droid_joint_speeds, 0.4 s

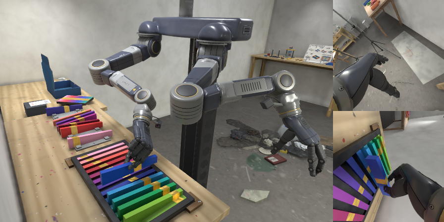R joints -11 71 -99 80 17 -49 16, 460 232 948, 72 -1 -69, 0 100 -1, 2, tips 15 36 124, 16 60 125, 6 45 63, -10 42 56, -22 41 51. L joints 32 73 92 121 -42 -84 -64, 90 571 999, 4 -4 -100, -4 -100 4, 96, tips 15 12 123, 21 -106 124, 4 -106 125, -13 -107 122, -28 -104 102. Torso joints 636. Base. Camera 730 743 1371, -59 -71 -38, -78 62 3

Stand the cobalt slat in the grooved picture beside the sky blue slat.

[-0.12, -0.13, -0.05, -0.23, -0.17, 0.12, 0.13, 1.00, 0.000, 0.000, 0.000, 0.000, 0.000, 0.000, 0.000, 0.000, 0.000, 0.000, 0.000, 0.000, 0.000, 0.000, 0.000, 0.00, 0.00, 0.01, -0.01, 0.00, 0.00, 0.00, 0.00, 0.000, 0.000, 0.000, 0.000, 0.000, 0.000, 0.000, 0.000, 0.000, 0.000, 0.000, 0.000, 0.000, 0.000, 0.000, 0.001, 0.000, 0.000, 0.000]
